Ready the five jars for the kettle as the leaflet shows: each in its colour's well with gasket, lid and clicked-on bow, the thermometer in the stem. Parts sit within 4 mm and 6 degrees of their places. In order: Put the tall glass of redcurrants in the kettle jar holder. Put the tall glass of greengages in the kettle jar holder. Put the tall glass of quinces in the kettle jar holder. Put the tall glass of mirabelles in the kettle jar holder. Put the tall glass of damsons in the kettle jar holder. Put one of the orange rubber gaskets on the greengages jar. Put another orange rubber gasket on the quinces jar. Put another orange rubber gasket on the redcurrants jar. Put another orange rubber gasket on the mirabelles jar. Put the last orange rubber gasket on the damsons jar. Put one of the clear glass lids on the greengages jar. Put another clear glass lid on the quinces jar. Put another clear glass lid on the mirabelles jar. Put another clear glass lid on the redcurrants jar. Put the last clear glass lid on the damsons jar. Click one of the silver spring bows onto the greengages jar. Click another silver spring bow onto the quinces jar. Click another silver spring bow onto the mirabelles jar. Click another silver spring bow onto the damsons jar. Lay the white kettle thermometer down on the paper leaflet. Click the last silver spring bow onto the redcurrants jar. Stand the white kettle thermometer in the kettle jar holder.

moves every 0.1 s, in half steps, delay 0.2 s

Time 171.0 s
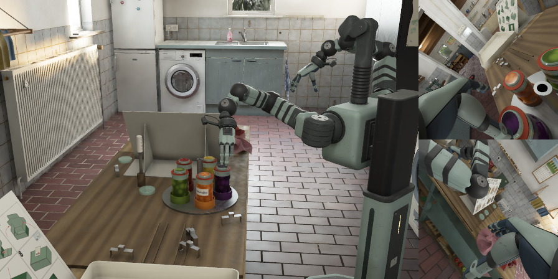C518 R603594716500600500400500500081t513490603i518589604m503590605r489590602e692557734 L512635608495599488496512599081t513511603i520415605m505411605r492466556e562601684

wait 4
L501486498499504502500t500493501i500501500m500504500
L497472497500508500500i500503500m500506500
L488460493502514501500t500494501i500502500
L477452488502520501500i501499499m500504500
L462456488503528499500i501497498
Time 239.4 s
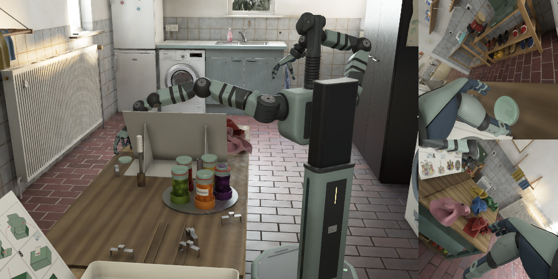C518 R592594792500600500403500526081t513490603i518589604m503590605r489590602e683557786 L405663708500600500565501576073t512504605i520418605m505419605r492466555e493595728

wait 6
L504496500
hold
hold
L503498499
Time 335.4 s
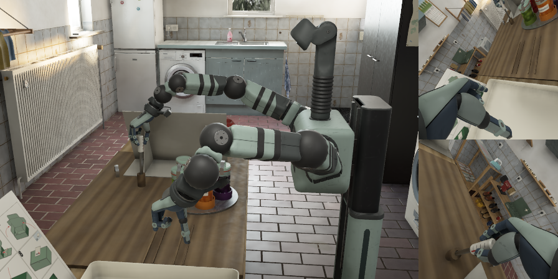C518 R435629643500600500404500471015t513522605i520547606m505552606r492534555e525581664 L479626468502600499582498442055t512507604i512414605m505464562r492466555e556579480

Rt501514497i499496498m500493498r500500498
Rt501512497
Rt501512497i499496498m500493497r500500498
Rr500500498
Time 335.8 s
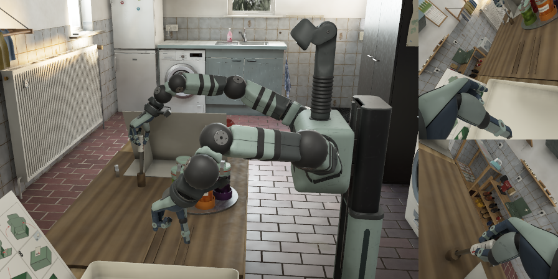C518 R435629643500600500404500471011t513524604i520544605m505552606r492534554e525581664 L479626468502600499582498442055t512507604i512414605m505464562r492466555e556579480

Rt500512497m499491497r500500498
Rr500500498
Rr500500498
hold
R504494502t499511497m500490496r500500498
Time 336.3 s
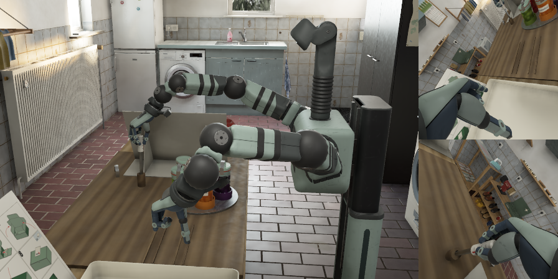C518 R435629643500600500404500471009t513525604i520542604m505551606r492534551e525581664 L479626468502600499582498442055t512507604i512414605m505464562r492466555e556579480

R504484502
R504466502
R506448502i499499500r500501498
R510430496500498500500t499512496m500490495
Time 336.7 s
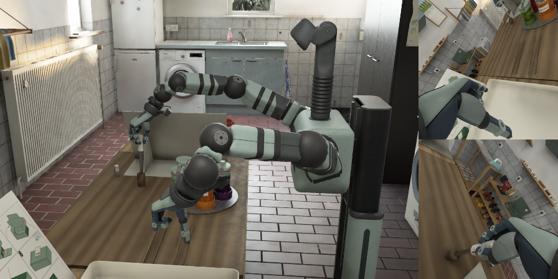C518 R434627643500600500404500471009t513525604i520542604m505551606r492534549e525580662 L479627468502600499581498442055t512507604i512414605m505464562r492466555e556579480

R521418485500494500500t499514496m500489495
R534416471500490500500t499516495i499497499m500488494r500501499
R547422459500488500500i499495497
R554428453500488500500t502509497i499494498m500497500e525460487
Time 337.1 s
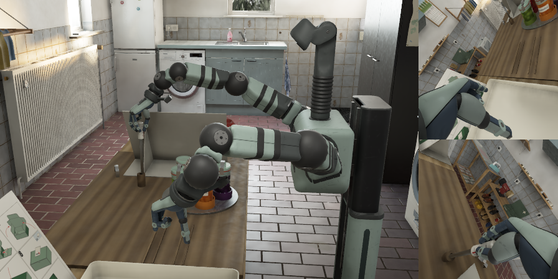C518 R437611640500600500405500468000t513532603i519541604m505545603r492535547e528573655 L479627468502600499582498442055t512507604i512414605m505464562r492466555e556579480

R558430450500490500500t500494503i501501501m500505504r500498509e527462483
R558432449500490500500t500497503i501501502m500502504
R558432449498488499500t500500502m500499502
R556432450500488500500t500504501
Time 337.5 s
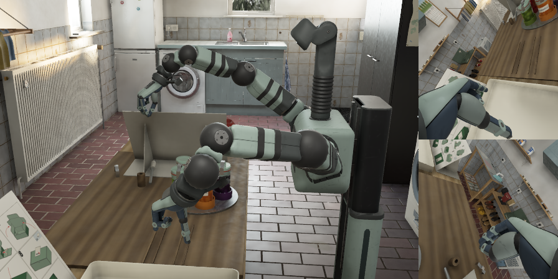C518 R448595629500600500408500460000t512533603i519542605m505544604r492534551e535563653 L479626468502600499581498442055t512507604i512414605m505464562r492466555e556579480

R538456466t501503499i500498499m500499499
R517484490t501509497i499495498m500496498r500500499
Rt502515494i498493497m499493497r500500497
Rt502513495
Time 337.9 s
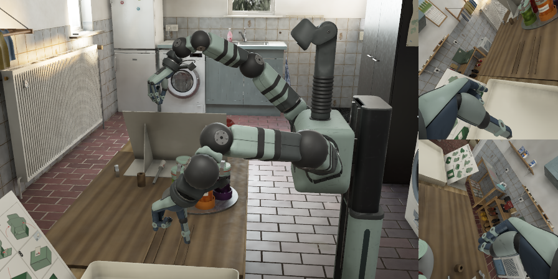C518 R457583620499600500411500454000t512534605i520542605m505543605r492534556e540558649 L479626467502600500582499442055t512507604i512414605m505464562r492466555e556579480

Rt501503499i499499500m500498500
Rr500500498
Rr500500498 B500500499
B500498491
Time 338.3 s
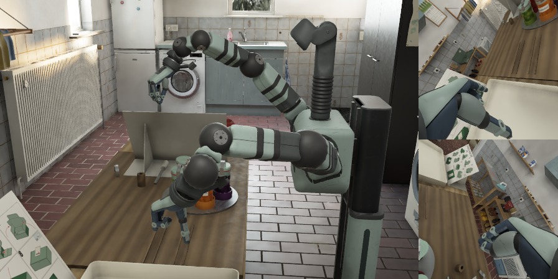C518 R457584621500600500411500454000t513536604i520542605m505541605r492534553e540558649 L479626468502600499581498442055t512507604i512414605m505464562r492466555e556579480

Rr500501499 B501496477
Ri500498499 B502493462
B502490449
B502488439
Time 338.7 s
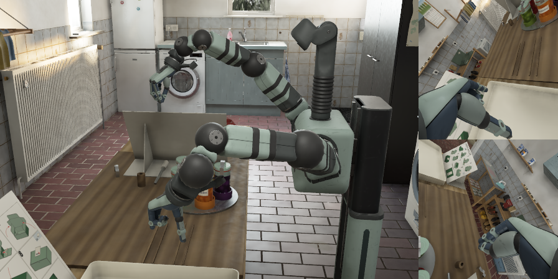C518 R459583628500600500409500458000t513535604i519542605m505541605r492534551e543558655 L473627474501600500579499438055t512507604i512414605m505464562r492466555e548579485

B502487433
B502487430
Rt500504499 B501487431
B501488435
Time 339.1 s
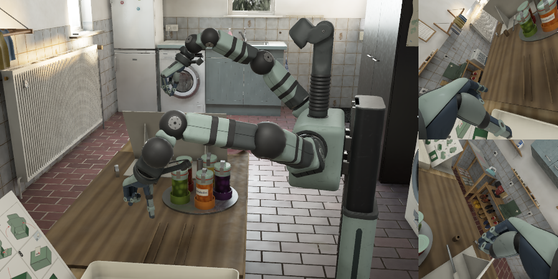C518 R467584661500600500403500476000t513535604i520542605m505541605r492535551e557558672 L453626507502600499565498424055t512507604i512414605m505464562r492466555e528579504

B502489442
B502491453
B501494466
B500497481
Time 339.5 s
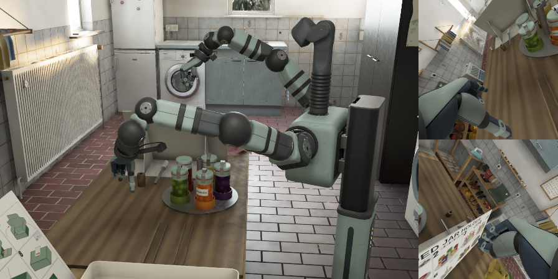C518 R483583691500600500400500495000t513535604i520542605m505541606r492535551e571558683 L439626543501600499550498413055t512507604i512414605m505464562r492466555e513579524

B501498491
B502498488
B503496474
B505494458
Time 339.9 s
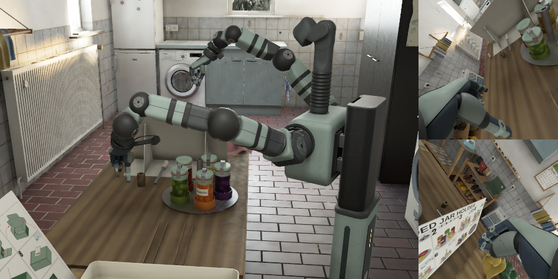C518 R488583698500600500400500501000t513535604i520542605m505542606r492535551e575558686 L436627553501600499545499411055t512507604i512414605m505464562r492466555e509579530

B507492446
B507490437
B508489432
B508489430
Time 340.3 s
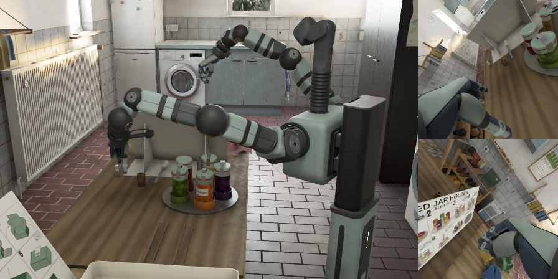C518 R502584718500600500401500515000t513535604i520542605m505542606r492535551e588558694 L430627581501600499532498405055t512507604i512414605m505464562r492466555e498579550

B508489431
B507490437
B506492446
B505494458
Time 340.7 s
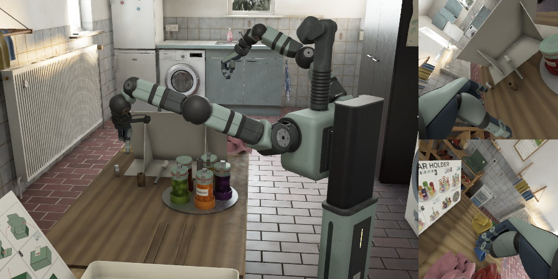C518 R528584743500600500406500535000t513535604i520542605m505542606r492535551e606558702 L429626625501600498511498401055t512507604i512414605m505464562r492466555e489579579

B503496472
B501498487
hold
hold
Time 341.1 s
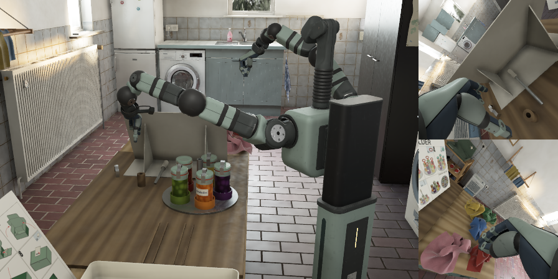C518 R544584754500600500411500546000t513535604i520542605m505542606r492535551e615558703 L432626648500600498500498400055t512507604i512414605m505464562r492466555e487579593

hold
hold
hold
hold
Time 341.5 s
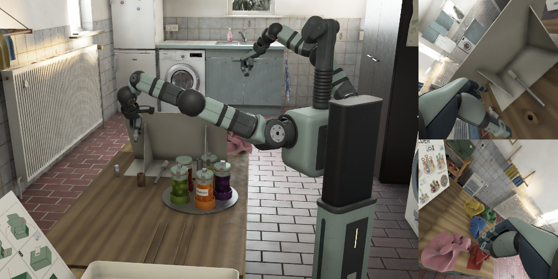C518 R543583754500600500411500546000t513535604i520542605m505542606r492535551e615558704 L432627647501600498500498400055t512507604i512414605m505464562r492466555e487579592

hold
L495498496501498503500
L483498495500494504500
L466510494500492506500
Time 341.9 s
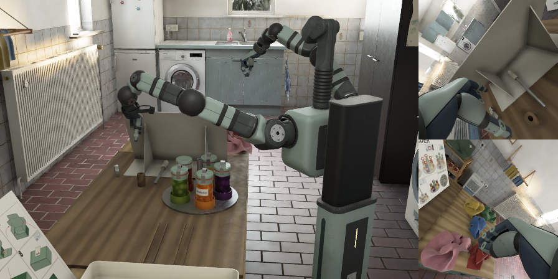C518 R544584754500600500411500546000t513535604i520542605m505542606r492535551e615558704 L432626647500600498500498400055t512507604i512414605m505464562r492466555e487579592

L451524497498490510500
L437540506499488513500
L430552518501486513500
L433562535500484515500
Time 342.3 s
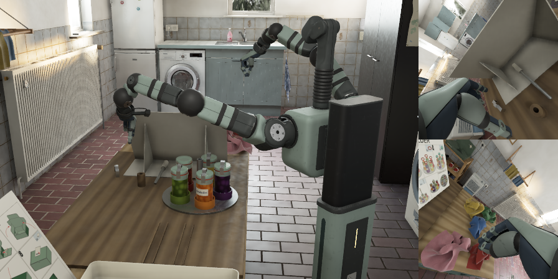C518 R544584754500600500411500546000t513535604i520542605m505542606r492535551e615558704 L422630647495600498507498400055t512507604i512414605m505464562r492466555e484582598

L442564550498482516500
L459564561498484514500
L473564569499486513500
L486554566499488513500
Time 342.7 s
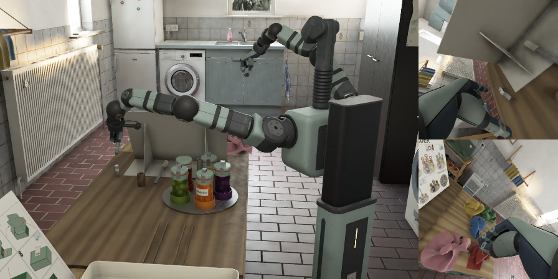C518 R543584754500600500411500546000t513535604i520542605m505542606r492535551e615558704 L407644655485599495519498402055t512507604i512414605m505464562r492466555e481590608

L497544555500490511500
L503532538
L505522524500496504500
L504512512
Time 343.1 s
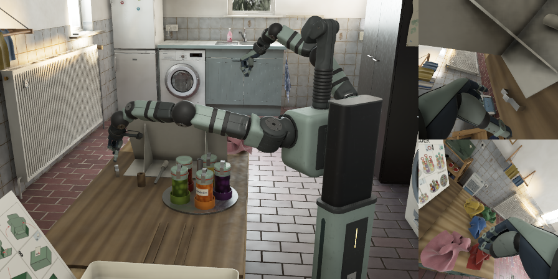C518 R543584754500600500411500546000t513535604i520542605m505542606r492535551e615558704 L404656668478597492527498404055t512507604i512414605m505464562r492466555e480596615

L505506504
hold
hold
hold
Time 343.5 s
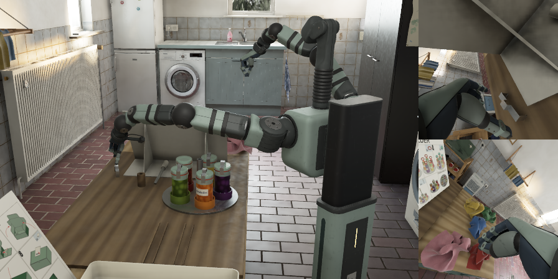C518 R543584754500600500411500546000t513535604i520542605m505542606r492535551e615558703 L404659671477597492529499404055t512507604i512414605m505464562r492466555e479597615

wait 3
L505508498
L505520498500498500500
L503528497
L504532495500498500500
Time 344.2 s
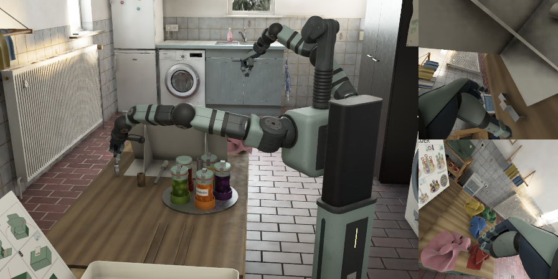C518 R544584754500600500411500546000t513535604i520542605m505542606r492535551e615558704 L404661671477597492529499404055t512507604i512414605m505464562r492466555e479597615

L503528497
L505522498
L504514500
L503510497
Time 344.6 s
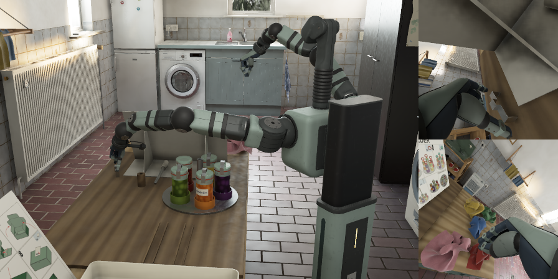C518 R543584754500600500411500546000t513535604i520542605m505542606r492535551e615558704 L404667670477597491530499405055t512507604i512414605m505464562r492466555e479601615

hold
hold
L504496500
hold
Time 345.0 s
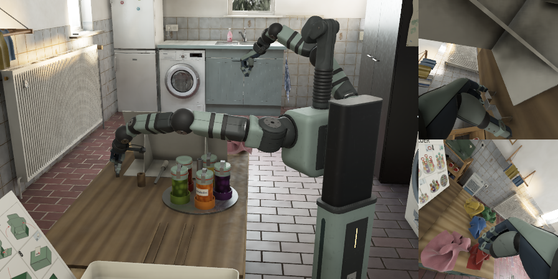C518 R543584754500600500411500546000t513535604i520542605m505542606r492535551e615558704 L404670670477597492530499405055t512507604i512414605m505464562r492466555e479601615

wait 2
Lt500496500i500503500
Lt500495500i500505500
Lt500495500i500505500
Lt500496500i500505500
Lt500495500i500506500
Lt500495500
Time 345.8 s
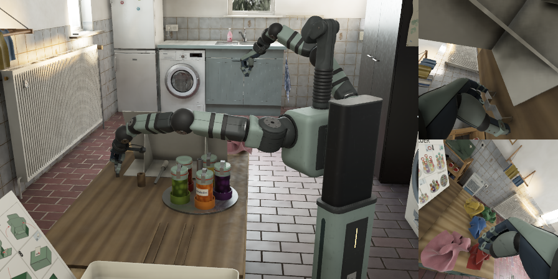C518 R543584754500600500411500546000t513535604i520542605m505542606r492535551e615558704 L404670670477597492530499405045t512501605i513421605m505464562r492466555e479601615

Lt500495500i500505500
hold
Lt501491501i501510501m500500498r500500498
Lt501485500i501515500m500500497
Li501515500r500500497
Lt501485500i501515500m500500497
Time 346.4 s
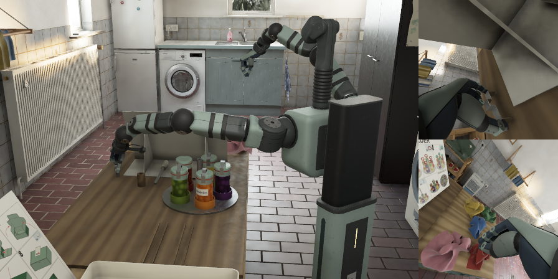C518 R543584754500600500411500546000t513535604i520542605m505542606r492535551e615558704 L404670670477597492530499405042t513498605i513424605m505464561r492466554e479601615

Lt500485500m500500497r500500498
Lr500500498
Lm500500497r500500498
Lt501476499i501524498r500500498
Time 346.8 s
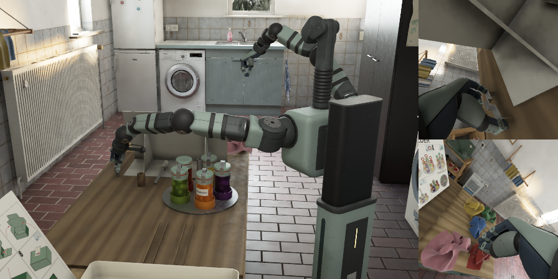C518 R543584754500600500411500546000t513535604i520542605m505542606r492535551e615558704 L404670670477597492530499405041t512498605i513425605m505464557r492466551e479601615

Lt502468496i502532495m500500498r500500498
Lt502467495i502533494m500500498r500499498e502494512
Lt502467495m500499498e505482515
Lr500499499
Lr500499499e502492516
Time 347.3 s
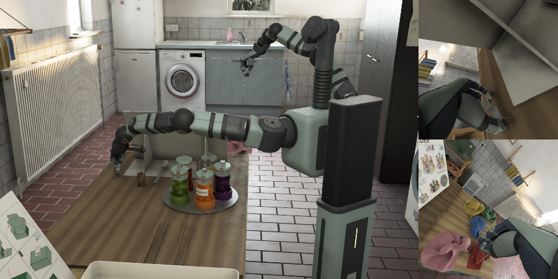C518 R543584754500600500411500546000t513535604i520542605m505542606r492535551e615558703 L404670670477597492530499405040t512497605i511425605m505463554r492466549e479599616

Le502492520
Le502494520
Le502498520
L504498500e502502522
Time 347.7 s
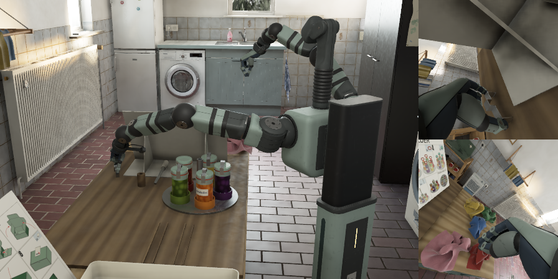C518 R543584754500600500411500546000t513535604i520542605m505542606r492535551e615558704 L404670670477597492530499405040t513497605i511425605m505463553r492465548e480596619

Le503504523
Lt500467495i505533494m500500499r500499499e503508525
hold
Le502514520
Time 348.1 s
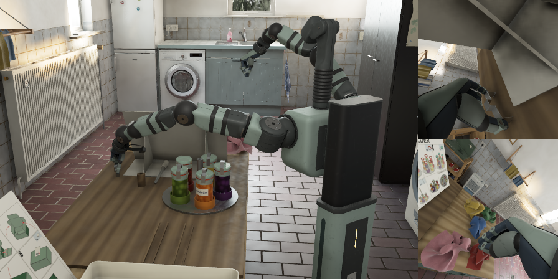C518 R543584754500600500411500546000t513535604i520542605m505542606r492535551e615558703 L404670670477597492530499405040t513497605i511425605m505463553r492465547e481595623

hold
Le503520523
hold
L506498500e498526514
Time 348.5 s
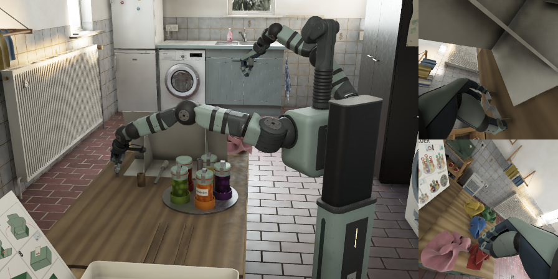C518 R543584754500600500411500546000t513535604i520542605m505542606r492535551e615558703 L404669670477597492530499405040t511497605i513425605m505463552r492464547e482597627

L505488498
L505478498498498499500
L503468488500488500500
L499464476500478500500t504468495
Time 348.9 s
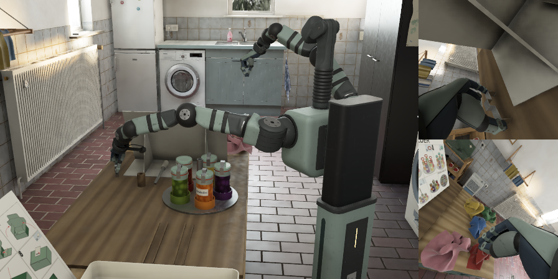C518 R543584754500600500411500546000t513535604i520542605m505542606r492535551e615558704 L404668670477597492531499405040t511497605i513425605m505463552r492464547e482598629

L498454469500470500500
L499446465500466500500
L503440462500464500500
L510434461499464502500
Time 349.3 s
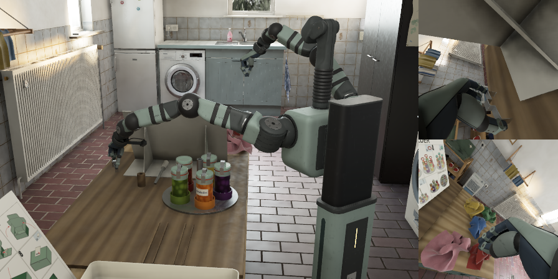C518 R544584754500600500411500546000t513535604i520542605m505542606r492535551e615558704 L403660665479597488547499412040t512497605i513426605m505463552r492464547e486586631

L526426454499468502500
L543422449500474500500
L565432449500492500500
L582444454498510499500
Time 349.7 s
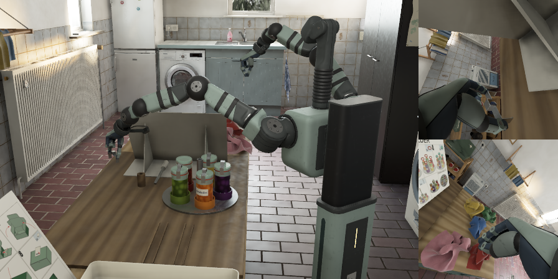C518 R543584754500600500411500546000t513535604i520542605m505542606r492535551e615558703 L406645655482597483568500427040t512497605i513426605m505463552r492464547e496568632

L592456461498524499500e560440492
L598464467498534499500e555450488
L596470473498538499500e548458479
L593474474501538498500e543464475
